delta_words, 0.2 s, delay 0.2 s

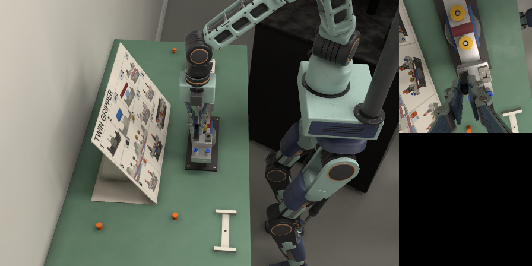R 6 981 951, 0 100 0, 100 0 -6, 11. Base. Camera 1144, 1 73 69, 100 -1 0

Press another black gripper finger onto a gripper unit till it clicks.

R up 5 tipaway 0 open 15 B500500500
